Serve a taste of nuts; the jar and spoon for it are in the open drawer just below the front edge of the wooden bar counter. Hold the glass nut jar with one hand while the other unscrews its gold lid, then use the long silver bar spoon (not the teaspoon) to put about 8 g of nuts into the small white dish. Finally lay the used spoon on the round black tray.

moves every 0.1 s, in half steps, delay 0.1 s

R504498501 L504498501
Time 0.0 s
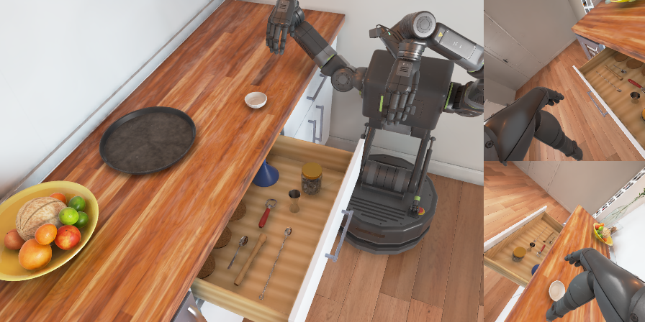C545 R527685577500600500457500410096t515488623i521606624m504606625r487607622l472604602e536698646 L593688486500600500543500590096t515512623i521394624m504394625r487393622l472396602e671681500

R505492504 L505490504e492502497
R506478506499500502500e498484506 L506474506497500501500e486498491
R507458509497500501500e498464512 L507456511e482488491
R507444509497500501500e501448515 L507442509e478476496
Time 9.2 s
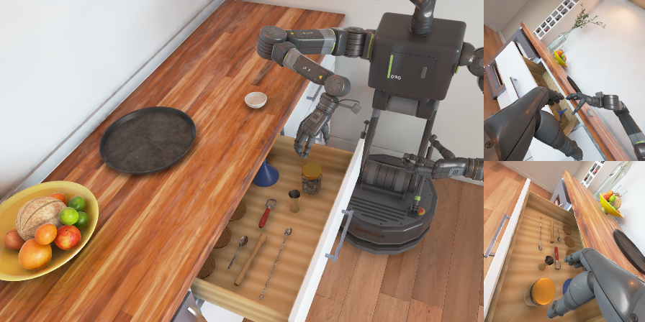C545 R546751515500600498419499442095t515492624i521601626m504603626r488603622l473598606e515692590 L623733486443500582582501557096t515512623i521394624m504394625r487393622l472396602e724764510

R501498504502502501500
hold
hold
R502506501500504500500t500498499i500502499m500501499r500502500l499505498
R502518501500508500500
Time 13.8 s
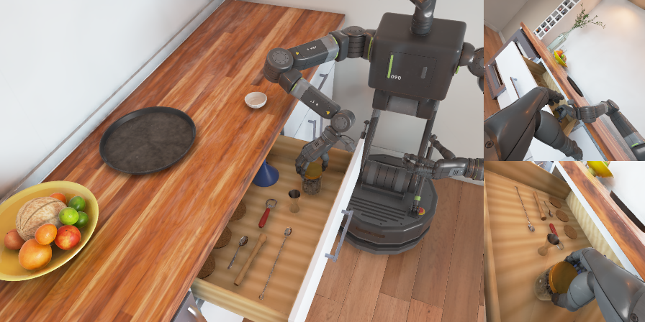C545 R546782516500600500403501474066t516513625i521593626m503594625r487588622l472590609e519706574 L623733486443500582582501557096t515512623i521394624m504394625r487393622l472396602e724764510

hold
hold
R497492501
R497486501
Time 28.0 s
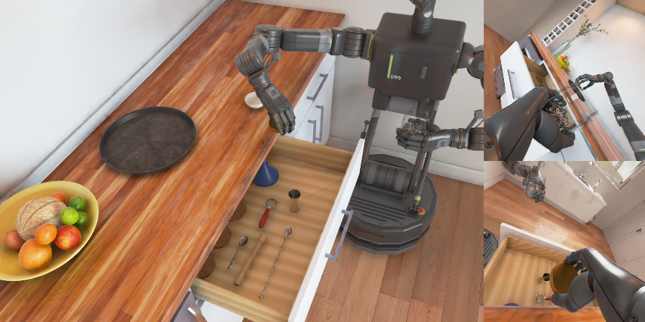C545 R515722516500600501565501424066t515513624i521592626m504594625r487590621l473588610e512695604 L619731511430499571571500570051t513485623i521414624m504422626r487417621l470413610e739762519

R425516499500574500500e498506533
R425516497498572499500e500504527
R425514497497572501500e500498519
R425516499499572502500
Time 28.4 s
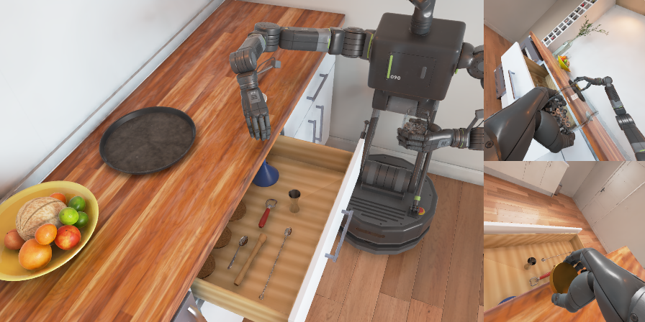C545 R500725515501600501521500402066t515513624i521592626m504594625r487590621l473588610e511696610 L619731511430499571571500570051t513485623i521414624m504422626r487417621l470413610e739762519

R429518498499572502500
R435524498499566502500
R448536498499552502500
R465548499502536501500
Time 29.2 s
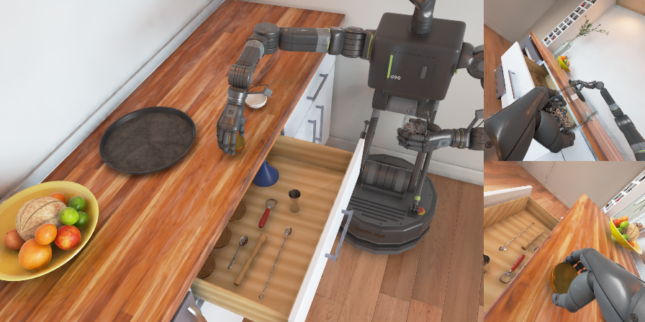C545 R480741514500600500457500410066t515513624i521592626m504594625r487590621l473588610e511699612 L619731511430499571571500570051t513485623i521414624m504422626r487417621l470413610e739762519

R503516503e499500502
R504508501e500496500
hold
hold
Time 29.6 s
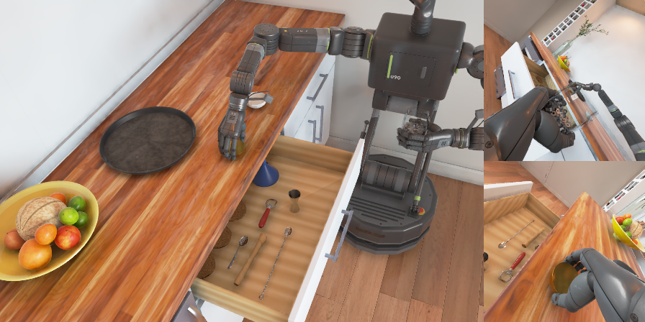C545 R480745514500600500457500410066t515513624i521592626m504595625r487590621l473588610e511700612 L619731511430499571571500570051t513485623i521414624m504422626r487417621l470413610e739762519

hold
hold
hold
L504496499
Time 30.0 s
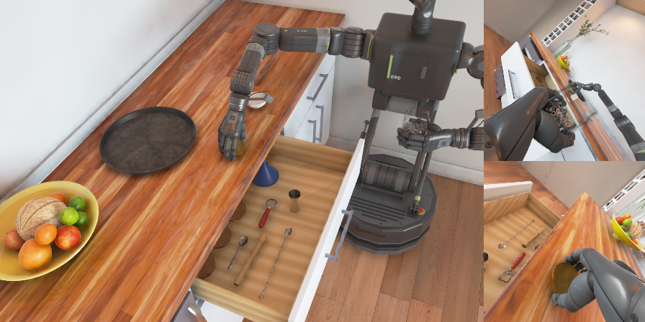C545 R480745514499600500457500410066t515513624i521592626m504595625r487590621l473588610e511700612 L619731511430499571571500570051t513485623i521414624m504422626r487417621l470413610e739762519

hold
L505496497
L504496499
hold
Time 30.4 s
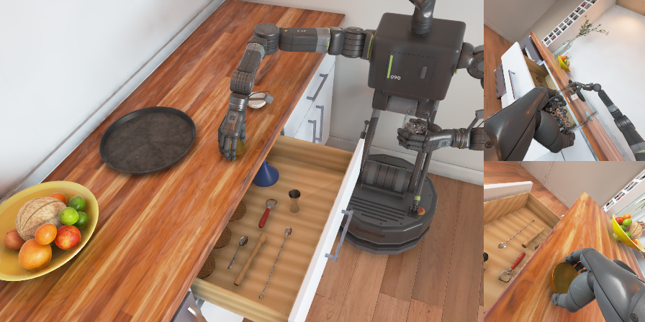C545 R480745514499600500457500410066t515513624i521592626m504594625r487590621l473588610e511700612 L620731511430499571571500570051t513485623i521414624m504422626r487417621l470413610e739762519

hold
hold
hold
hold
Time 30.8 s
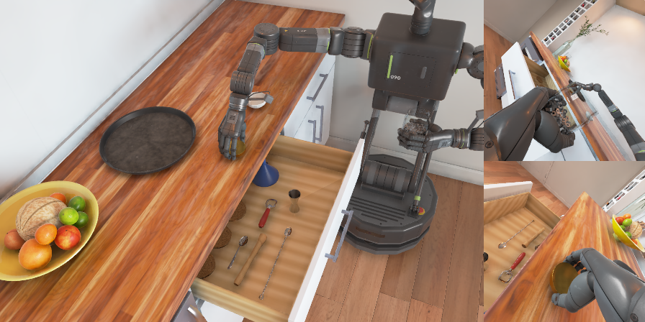C545 R480745514499600500457500410066t515513624i521592626m504594625r487590621l473588610e511700612 L620731511430499571571500570051t513485623i521414624m504422626r487417621l470413610e739762519

hold
R501506503t500532493i499485500m500488499r501496500
Rt500506500i500497500m500498500r500499500
Rt500499500i500501500m500501500r500501500l500501500
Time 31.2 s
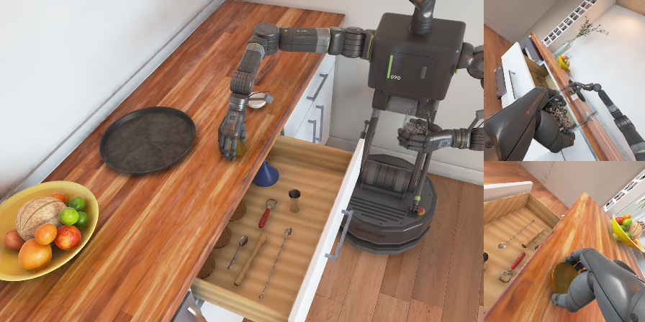C545 R480745514499600500457499410066t515512624i521592626m504595625r487590621l473588610e511700612 L620731511430499571571500570051t513485623i521414624m504422626r487417621l470413610e739762519

Rt500499500i500501500m500501500r500501500l500502499
Rt500499499i500502500m500502500r500502500l500502499
R501504503t500498500i500502501r500503500l500504499
Rt501492499i500505500m500507500r501507500l500507498
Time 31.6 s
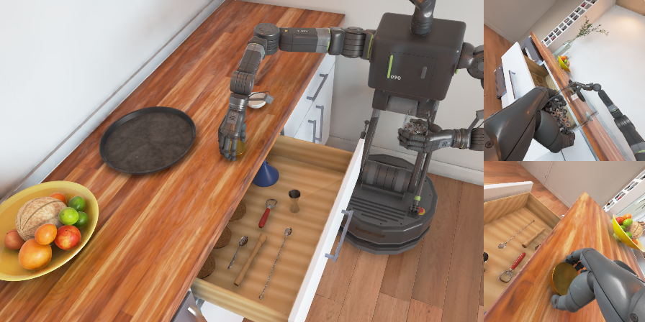C545 R480745514500600500457500410070t515510624i521595626m504597625r487592621l473587610e511700612 L620731511430499571571500570051t513485623i521414624m504422626r487417621l470413610e739762519

R501504503t501482499i500509498m500512500r501510500l499512495
Rt501478499m500512500r500508500
Rt500487500m500510500l499507497
R501502503t500499501m500506500r500499500l500502499
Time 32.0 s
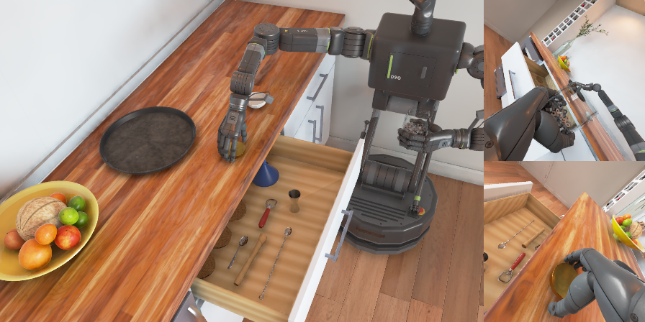C545 R480746514499600499457499410096t515493624i521604625m504607625r488602621l472598605e511700612 L620731511430499571571500570051t513485623i521414624m504422626r487417621l470413610e739762519

R501496503503500499500t500506501i500494501m500496500r500497500
R501484503t500504501m500491500
R501468503t500503500
R502452501m500494500
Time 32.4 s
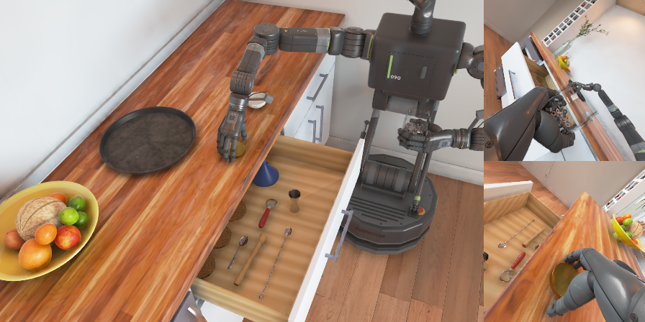C545 R480745514500600500457500410094t516494624i521600625m504606625r487600621l472600605e511700612 L620731511430499571571500570051t513485623i521414624m504423626r487417621l470413610e739762519

R504442501t500506501i500497501m500499500
R504444501t499500500i499500500m500497500
R504458501i500501500m500498500
R502472501
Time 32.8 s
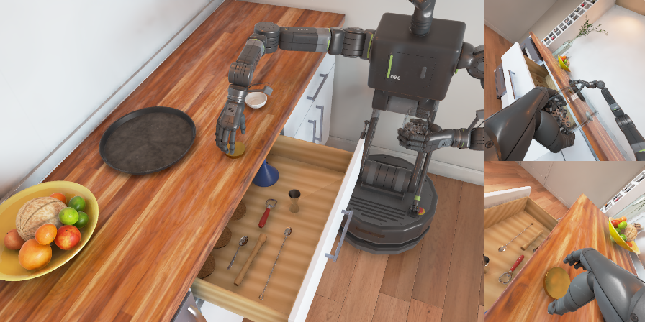C545 R480736515500600500457500410087t515497625i521597626m504601625r487600621l472600605e511698611 L620731511430499571571500570051t513485623i521414624m504423626r487417621l470413610e739762519

Rt500499500
hold
hold
hold
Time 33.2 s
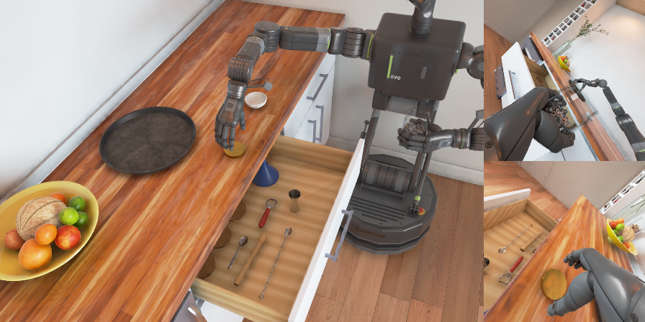C545 R480733514500600500457500410089t515495625i521599625m504599625r487600621l472600605e511697611 L620731511430499571571500570051t513485623i521414624m504423626r487417621l470413610e739762519

hold
R504496501
hold
R504496501
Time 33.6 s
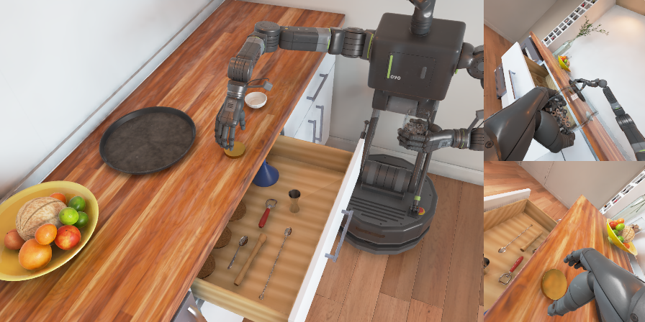C545 R480733514500600500457500410089t515495625i521599625m504599625r487600621l472600605e511697611 L620731511430499571571500570051t513485623i521414624m504422626r487417621l470413610e739762519

hold
hold
hold
hold
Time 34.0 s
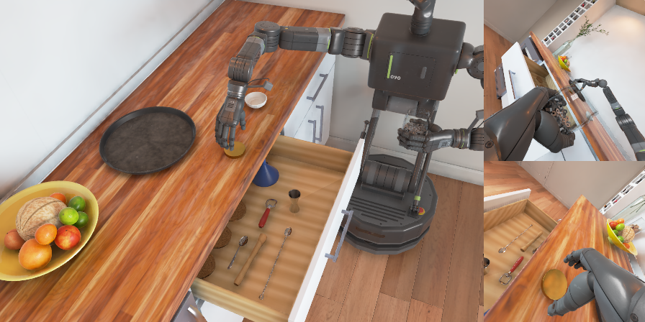C545 R480733514500600500457500410089t515495625i521599625m504599625r487600621l472600605e511697611 L620731511430499571571500570051t513485623i521414624m504422626r487417621l470413610e739762519

hold
hold
Rl500499501
Rt500499500i499501500m500492500r500497500
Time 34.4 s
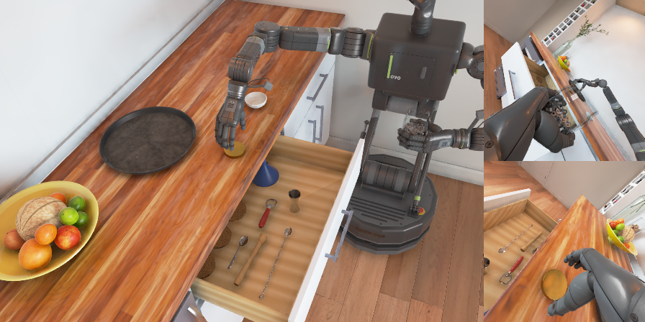C545 R480733514500600500457500410089t515495625i521599625m504599625r487600621l472600605e511697611 L620731511430499571571500570051t513485623i521414624m504422626r487417621l470413610e739762519

Rt500497499i497503499m500468491r500477498l501490504
Rt500495499i495505499m501450470r501450480l504462502
Rt500494499i495505499m502458454r502447456l507443480
Rm502481464r503468453l505455457
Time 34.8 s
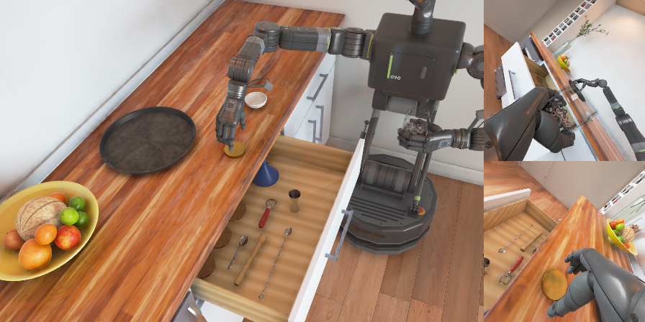C545 R480733514500600500457500410077t515492624i518603625m504564613r487571617l474583610e511697611 L620731511430499571571500570051t513485623i521414624m504422626r487417621l470413610e739762519

Rm501495481r501491471l503480458
Rm500498493l500498475
Rm500499497r500500498l500500493
Rr500500498l501500498
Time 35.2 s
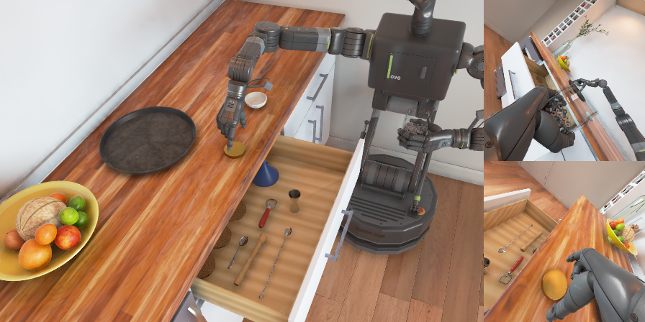C545 R480733514500600500457500410072t515488623i515605624m506544576r490540571l479538564e511697611 L620731511430499571571500570051t513485623i521414624m504422626r487417621l470413610e739762519

Rr500500498l501500498
Rr500500498
Rr500500498
Rr500500498l500501499
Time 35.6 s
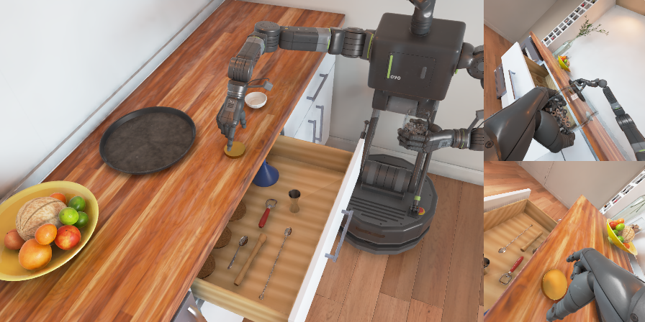C545 R480733514500600500457500410071t515488623i515605624m506544575r490539569l479538560e511697611 L620731511430499571571500570051t513485623i521414624m504422626r487417621l470413610e739762519

hold
Rr500501499
hold
hold
hold
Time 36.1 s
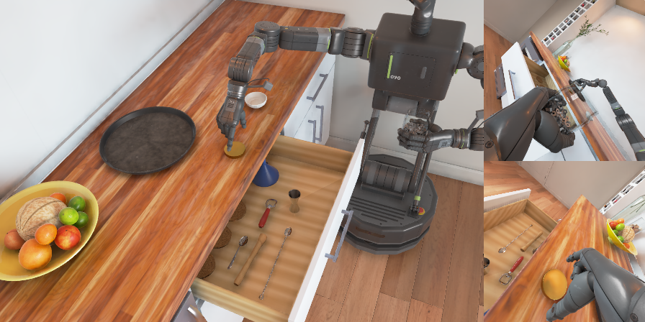C545 R480733514500600500457500410071t515488623i515605624m506544575r490540567l479539559e511697611 L620731511430499571571500570051t513485623i521414624m504422626r487417621l470413610e739762519

hold
hold
hold
hold
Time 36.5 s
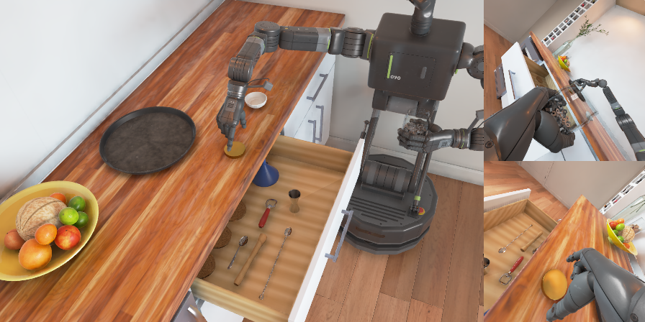C545 R480733514500600500457500410071t515488623i515605624m506544575r490540567l479539559e511697611 L620731511430499571571500570051t513485623i521414624m504422626r487417621l470413610e739762519

hold
hold
hold
hold
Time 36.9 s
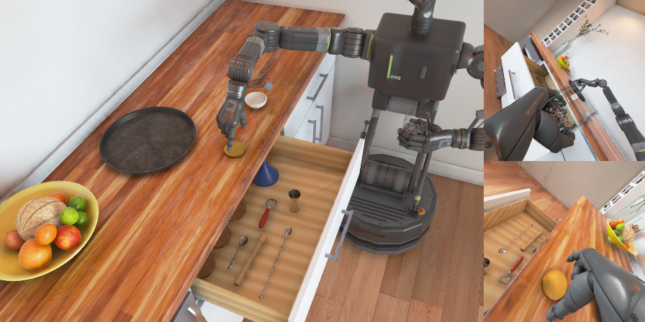C545 R480733514500600500457500410071t515488623i515605624m506544575r490540567l479539559e511697611 L620731511430499571571500570051t513485623i521414624m504422626r487417621l470413610e739762519

hold
hold
hold
hold
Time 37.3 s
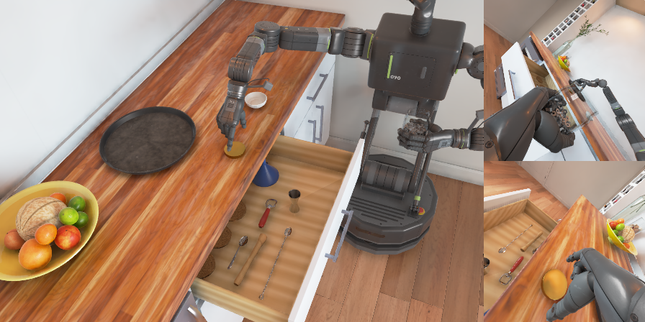C545 R480733514500600500457500410071t515488623i515605624m506544575r490540567l479539559e511697611 L620731511430499571571500570051t513485623i521414624m504422626r487417621l470413610e739762519

hold
hold
hold
hold
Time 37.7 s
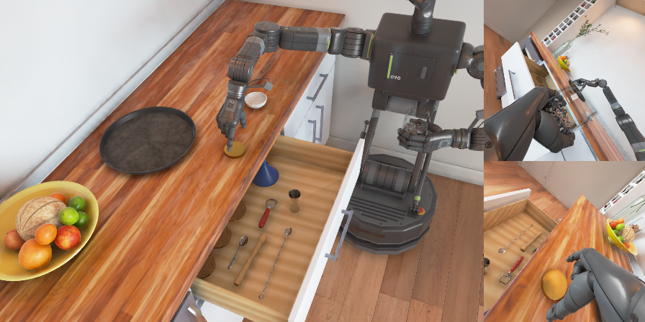C545 R480733514500600500457500410071t515488623i515605624m506544575r490540567l479539559e511697611 L620731511430499571571500570051t513485623i521414624m504422626r487417621l470413610e739762519

hold
hold
hold
hold
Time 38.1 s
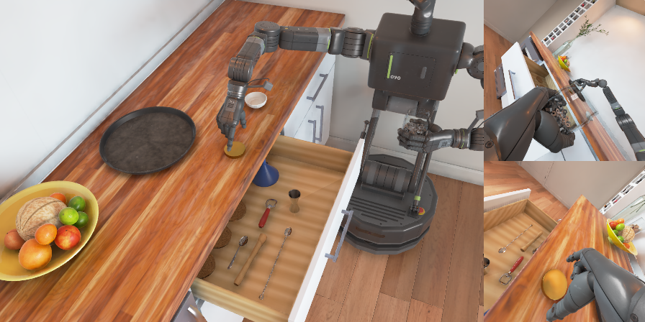C545 R480733514500600500457500410071t515488623i515605624m506544575r490540567l479539559e511697611 L620731511430499571571500570051t513485623i521414624m504422626r487417621l470413610e739762519

hold
hold
hold
hold
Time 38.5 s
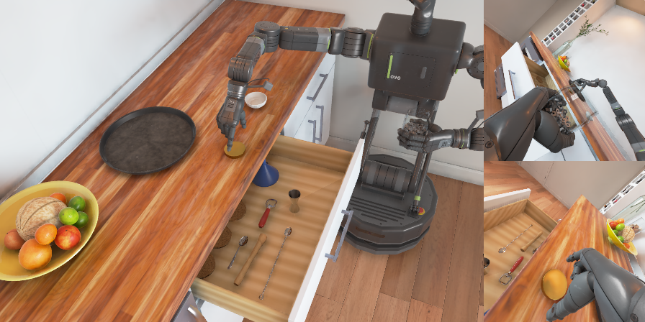C545 R480733514500600500457500410071t515488623i515605624m506544575r490540567l479539559e511697611 L620731511430499571571500570051t513485623i521414624m504422626r487417621l470413610e739762519

hold
hold
hold
hold
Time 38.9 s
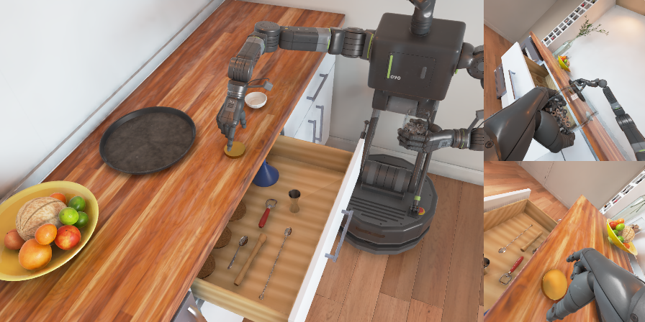C545 R480733514500600500457500410071t515488623i515605624m506544575r490540567l479539559e511697611 L620731511430499571571500570051t513485623i521414624m504422626r487417621l470413610e739762519

hold
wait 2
R511496493498506499500t500510502i500490502 L501496496
R521494480499516497500t500515501i500485501 L499496489
R538492460499530497500t501515499i500485497e506478468 L497494476
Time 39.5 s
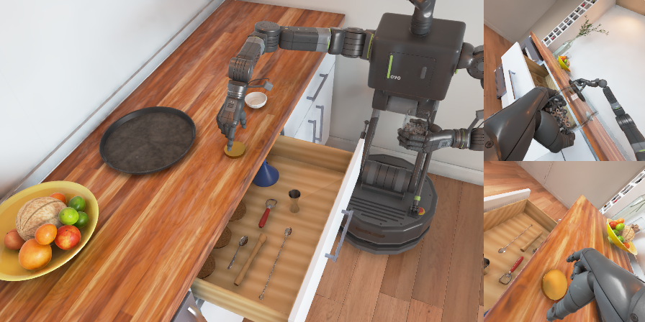C545 R480733514500600500456500410068t515490623i515603624m506544575r490540567l479539559e511697611 L620731511430499571571500570051t513485623i521414624m504423626r487417621l470413610e739762519

R552492443497542495500t500512493i500488490 L497494465
R565490429497552495500t501511486i501489483 L495494456
R570490422497558495500t501510485i501490487 L494496454
R572488421496560494500t501510489i501490493 L492496453
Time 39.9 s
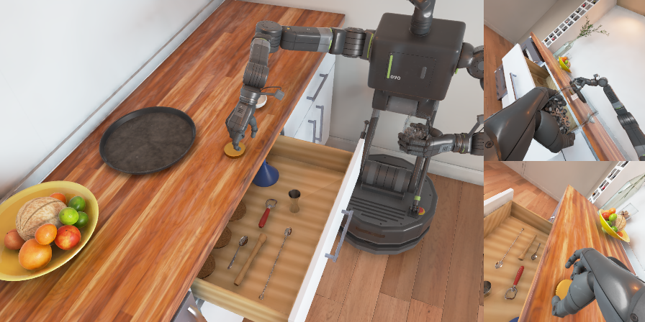C545 R489732504503600498434501425037t515510617i515581615m506544575r490540567l479539559e513692601 L618731505430499571571500570051t513485623i521414624m504423626r487417621l470413610e736763517

R572488421496562494500t501512495i501490499e542462392 L492496453
R572490422496562492500i502489500 L493494458
R572488422496560494500t501510500i501495500 L495494463
R574490423496560492500i501495500 L497494472
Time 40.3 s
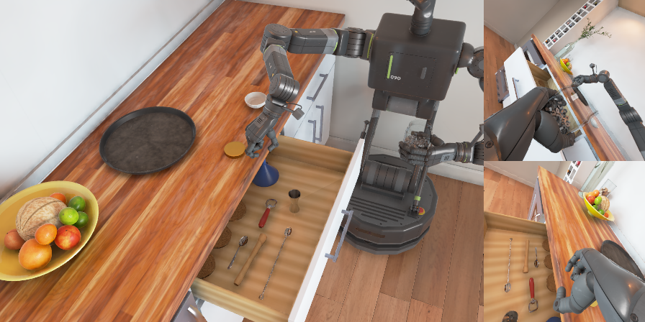C545 R503730487506600494410503457018t517523607i517568608m506544575r490540567l479539559e520685581 L617731495430499571571500570051t513485623i521414624m504423626r487417621l470413610e730764514

R572490422496560494500t500505500 L497496482
R568490428496558494500t499497499i500496499m500500499r500500499
R561490436497550495500t501505496i502488494m500500497r500500497l500500498
R545492454497536495500t501501500i500499500m500499500r500500499l500500501
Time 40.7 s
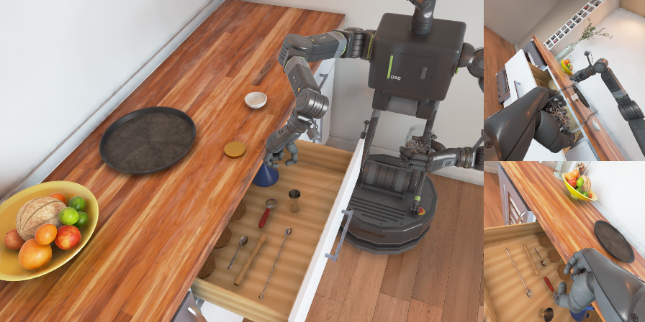C545 R517729472507599489400506496009t517529607i518563608m506544574r490540566l479539559e535684558 L616731490430499571571500570051t513485623i521414624m504423626r487417621l470413610e728764512

R530496472499524497500t500504499i500497499m500499500l501500500
R512496489498512499500t500499502i499506503m500500502r500500501l500500501
Rt500499501m500501501
hold
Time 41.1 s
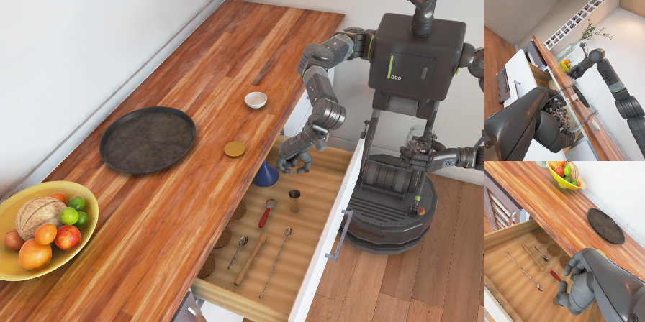C545 R524728464507599487402509515004t518532606i518559606m506543574r490540566l479539559e548686546 L616731491430499571571500570051t513485623i521414624m504423626r487417621l470413610e728764512

L499494502496500499500
R499498504
hold
hold
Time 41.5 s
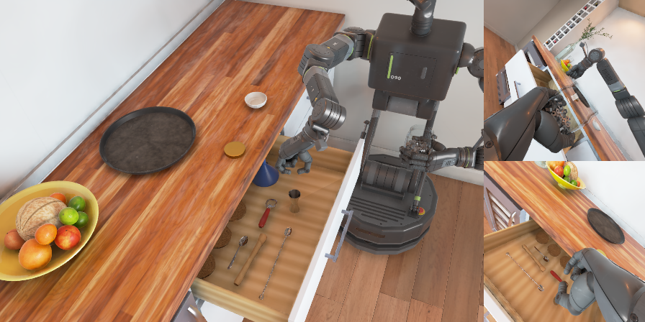C545 R524728464507599487402509515007t518531607i518563608m506544575r490540566l478539559e548686546 L616731491430500571571501570051t513485623i521414624m504423626r487417621l470413610e728764512

L499494504
R498498508 L498494506
hold
L496494505
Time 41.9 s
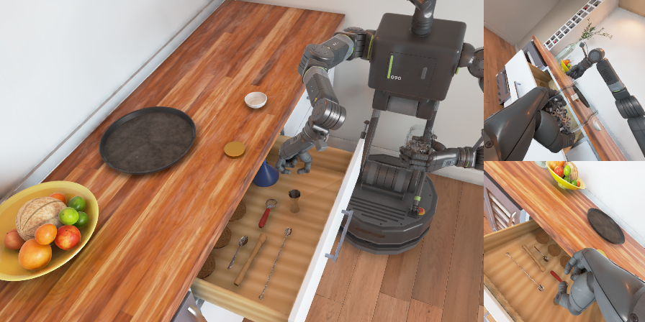C545 R524728464507599487401509515007t518531607i518563608m506544575r490540566l478539559e548686546 L616731491430500571571501570051t513485623i521414624m504423626r487417621l470413610e728764512

hold
hold
hold
R499498504 L501496503
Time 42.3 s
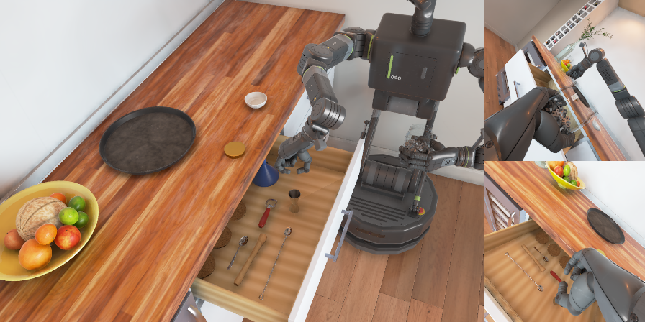C545 R523728464507599487402509515007t518531607i518563608m506544575r490540566l478539559e547686547 L616731491430500571571501570051t513485623i521414624m504423626r487417621l470413610e728764512

R499510502e498518493 L499504502e496510499
R499526502e489548490 L500520500501500498500e492532499
R500546500503500499500e477576486 L498540499e490554499
R496560501e471594486 L498552499e490566499
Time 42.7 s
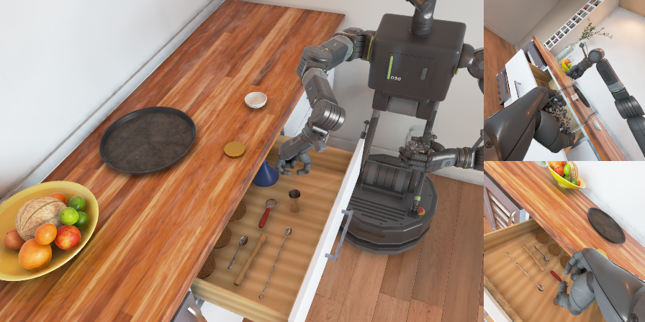C545 R524730464507599487401509515007t518531607i518563608m506544575r490540566l478539559e546690546 L616733491430500571571500570051t513485623i521414624m504423626r487417621l470413610e727767512

R497560501e468594487 L497554501e492566498
R499550504e472584489 L499544502e496560494
R501542504e477578488 L501540504e497556491
R501540504500500500500e480576485 L501536503e498552487
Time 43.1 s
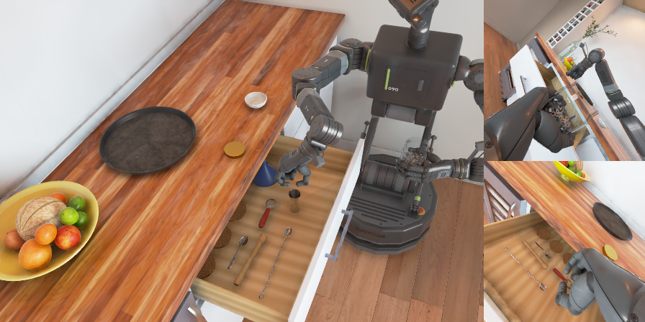C545 R523743464507599488402509515007t518531607i518563608m506544575r490540566l478539559e540708544 L615745490430499571571499570051t513485623i521414624m504423626r487417621l470413610e726780513

R499542502e480576483 L499538502e499552485
R499542502e480580483 L499538502e499554485
R501540503e480576483 L499538502e499554485
R501536504e479562488 L501536504e499554485
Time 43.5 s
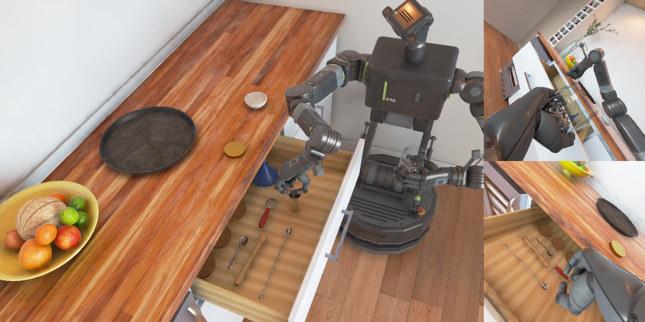C545 R523752464507599488402509515007t518531607i518563608m506544575r490540566l478539559e535723542 L615753490430499571571500570051t513485623i521414624m504423626r487417621l470413610e726791511

R500532506e475542493 L502532505e500552483
R502522507498500499500e474528495 L502524505e500550477
R502506507497500501500e480514497 L502510505e499538474
R502494507e492502499 L501494504497500501500e498518482
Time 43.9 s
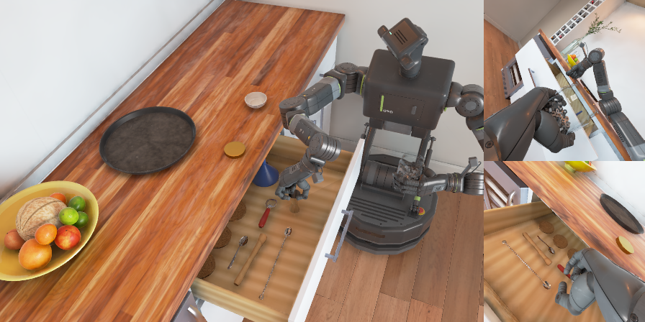C545 R523759464507599488402509515007t518531607i518563608m506544575r490540566l478539559e530733540 L615761490430500571571499570051t513485623i521414624m504423626r487417621l470413610e726801508

R502490505
L501492504
hold
hold
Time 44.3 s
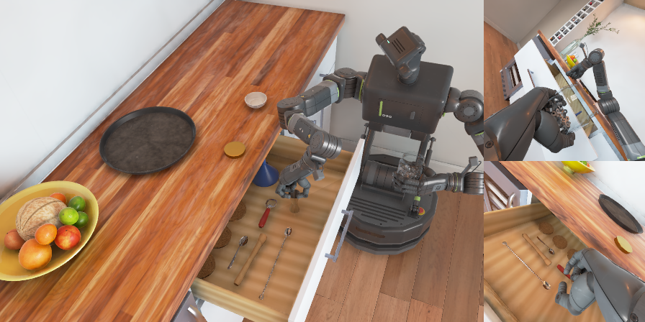C545 R523757465506599487401508515007t518531607i518563608m506544575r490540566l478539559e529732541 L616760491430499571571501570051t513485623i521414624m504423626r487417621l470413610e726803506

hold
hold
L501496504
hold
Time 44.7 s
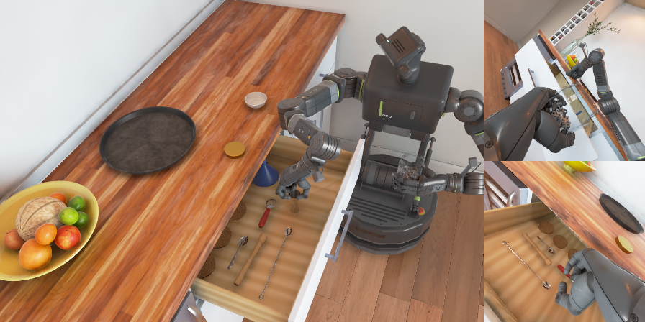C545 R523758464506599487401508515007t518531607i518563608m506544575r490540566l478539559e529733541 L616761491430499571571500570051t513485623i521414624m504423626r487417621l470413610e726804506

hold
hold
hold
hold
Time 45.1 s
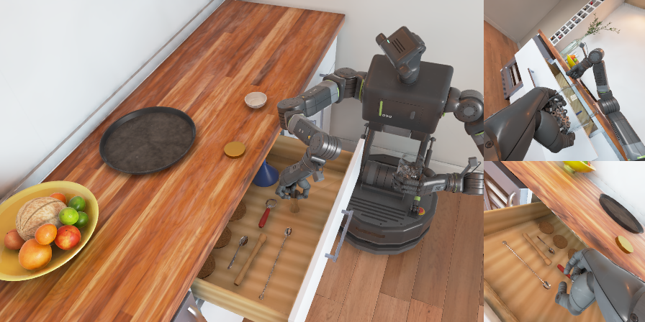C545 R523758464506599487401508515007t518531607i518563608m506544575r490540566l478539559e529733541 L616761491430499571571500570051t513485623i521414624m504423626r487417621l470413610e726804506

hold
hold
hold
hold
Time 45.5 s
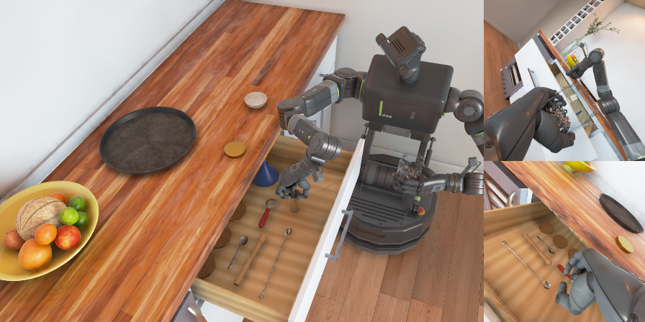C545 R523758464506599487401508515007t518531607i518563608m506544575r490540566l478539559e529733541 L616761491430499571571500570051t513485623i521414624m504423626r487417621l470413610e726804506

hold
hold
hold
hold
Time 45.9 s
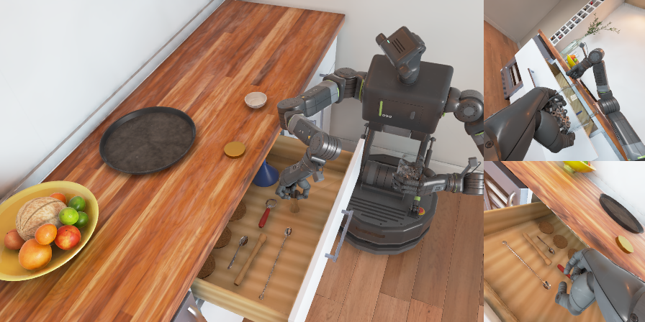C545 R523758464506599487401508515007t518531607i518563608m506544575r490540566l478539559e529733541 L616761491430499571571500570051t513485623i521414624m504423626r487417621l470413610e726804506

hold
hold
hold
hold
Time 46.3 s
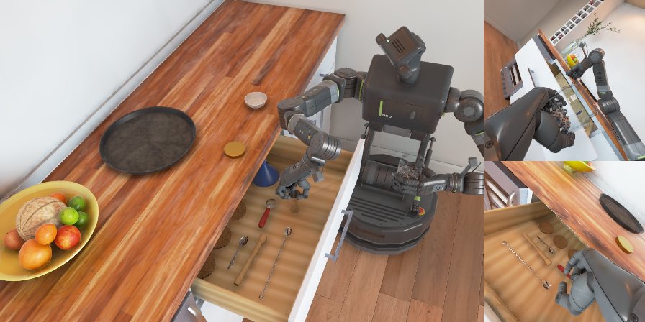C545 R523758464506599487401508515007t518531607i518563608m506544575r490540566l478539559e529733541 L616761491430499571571500570051t513485623i521414624m504423626r487417621l470413610e726804506

hold
hold
hold
hold
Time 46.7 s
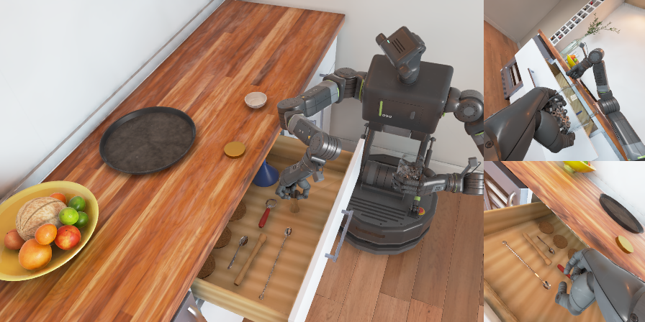C545 R523758464506599487401508515007t518531607i518563608m506544575r490540566l478539559e529733541 L616761491430499571571500570051t513485623i521414624m504423626r487417621l470413610e726804506

hold
hold
hold
hold
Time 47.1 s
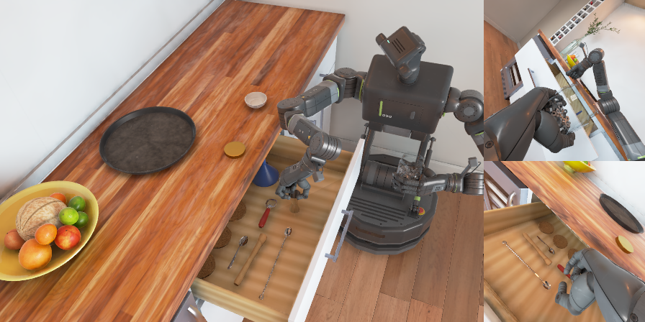C545 R523758464506599487401508515007t518531607i518563608m506544575r490540566l478539559e529733541 L616761491430499571571500570051t513485623i521414624m504423626r487417621l470413610e726804506

hold
hold
hold
hold
